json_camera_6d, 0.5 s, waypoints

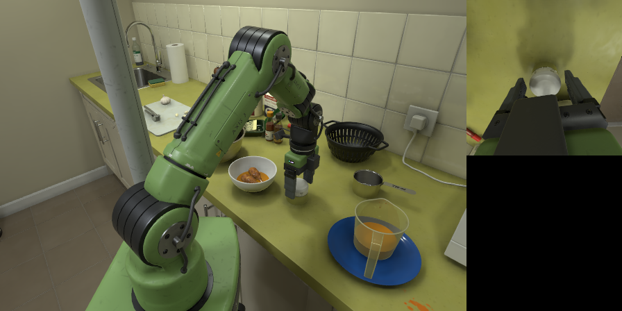R 190 87 827, 6 84 53, -70 42 -58, 80. Camera 574, -6 -85 -53
{"arm": {"position": [0.190, 0.087, 0.827], "rotation": [0.712, 0.338, -0.616, -0.700, 0.416, -0.581], "gripper": 0.080}}

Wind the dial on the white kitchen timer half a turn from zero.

{"arm": {"position": [0.185, 0.056, 0.808], "rotation": [0.712, 0.333, -0.618, -0.700, 0.412, -0.584], "gripper": 0.094}}
